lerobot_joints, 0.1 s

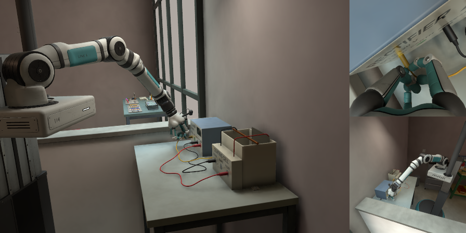R joints -65 73 60 -40 36 -107, 459 637 48, 46 10 -88, -81 -35 -47, 39, tips 0 28 100, 9 4 133, 16 22 108, -16 22 108, -8 4 133. Torso joints 843. Base. Camera 649 -776 464, -17 96 -20, 99 16 -5
{"j1.pos": -65.1, "j2.pos": 72.9, "j3.pos": 59.8, "j4.pos": -39.7, "j5.pos": 36.2, "j6.pos": -106.6, "grip.pos": 25, "thumb_x.pos": 0.0, "thumb_y.pos": 28.4, "thumb_z.pos": 99.7, "index_x.pos": 9.4, "index_y.pos": 4.4, "index_z.pos": 132.8, "middle_x.pos": 15.9, "middle_y.pos": 22.0, "middle_z.pos": 108.2, "ring_x.pos": -16.0, "ring_y.pos": 22.0, "ring_z.pos": 108.2, "little_x.pos": -8.5, "little_y.pos": 4.4, "little_z.pos": 132.7, "t1.pos": 842.7, "forward.pos": 0.0, "left.pos": 0.0, "turn_left.pos": 0.0}

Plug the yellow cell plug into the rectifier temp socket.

{"j1.pos": -65.2, "j2.pos": 72.3, "j3.pos": 60.6, "j4.pos": -37.5, "j5.pos": 36.4, "j6.pos": -107.9, "grip.pos": 25, "thumb_x.pos": 0.0, "thumb_y.pos": 28.4, "thumb_z.pos": 99.7, "index_x.pos": 3.2, "index_y.pos": -1.2, "index_z.pos": 130.6, "middle_x.pos": 15.8, "middle_y.pos": 22.0, "middle_z.pos": 108.3, "ring_x.pos": -15.9, "ring_y.pos": 22.0, "ring_z.pos": 108.2, "little_x.pos": -1.9, "little_y.pos": -1.6, "little_z.pos": 130.1, "t1.pos": 842.7, "forward.pos": 0.3, "left.pos": 0.1, "turn_left.pos": -0.1}
